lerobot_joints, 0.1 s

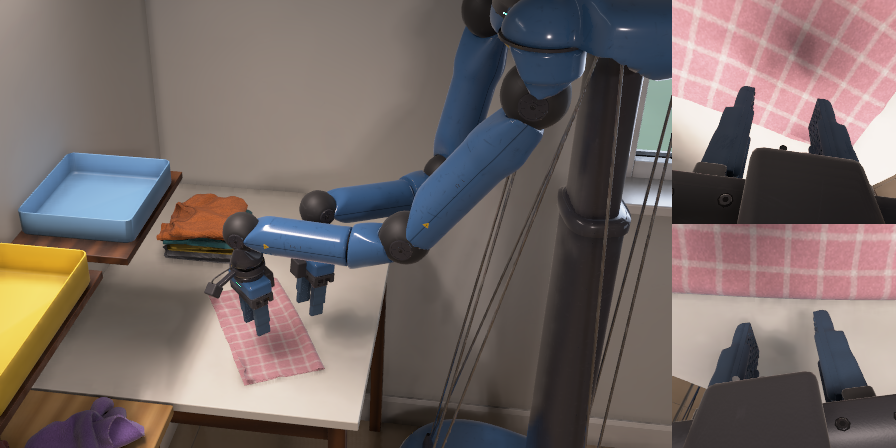R joints -30 7 92 0 -93 0, 449 -7 66, 9 4 -100, 49 -87 0, 44. L joints -17 28 62 4 -94 -133, 558 59 67, -8 -4 -100, -51 86 1, 44. Torso joints 747. Base. Camera 450 1624 1232, -3 -86 -51, -100 3 0
{"right_j1.pos": -29.7, "right_j2.pos": 7.3, "right_j3.pos": 91.6, "right_j4.pos": -0.3, "right_j5.pos": -93.3, "right_j6.pos": 0.4, "right_grip.pos": 47, "left_j1.pos": -16.6, "left_j2.pos": 27.6, "left_j3.pos": 62.4, "left_j4.pos": 3.6, "left_j5.pos": -93.9, "left_j6.pos": -132.6, "left_grip.pos": 47, "t1.pos": 747.0, "forward.pos": 0.0, "left.pos": 0.0, "turn_left.pos": 0.0}

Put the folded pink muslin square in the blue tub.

{"right_j1.pos": -30.0, "right_j2.pos": 7.0, "right_j3.pos": 91.7, "right_j4.pos": 0.0, "right_j5.pos": -92.7, "right_j6.pos": 1.8, "right_grip.pos": 47, "left_j1.pos": -16.9, "left_j2.pos": 28.1, "left_j3.pos": 61.1, "left_j4.pos": 4.0, "left_j5.pos": -93.7, "left_j6.pos": -134.8, "left_grip.pos": 47, "t1.pos": 747.0, "forward.pos": 0.0, "left.pos": 0.1, "turn_left.pos": 0.0}
